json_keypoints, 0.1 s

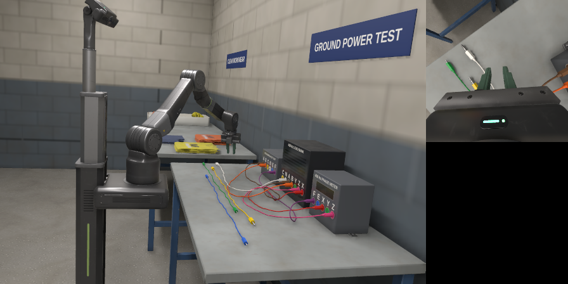R 571 507 952, 15 30 -94, 89 -45 0, 26. Base. Camera 84 -1546 1370, 18 97 -17, 98 -17 7
{"arm": {"points": [552.0, 470.9, 1064.4, 550.2, 517.6, 951.5, 590.9, 497.2, 951.6]}, "base": [0.0, 0.0, 0.000]}

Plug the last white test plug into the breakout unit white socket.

{"arm": {"points": [541.0, 484.6, 1059.2, 531.3, 530.3, 946.4, 574.9, 516.9, 946.4]}, "base": [0.1, 0.0, 0.000]}
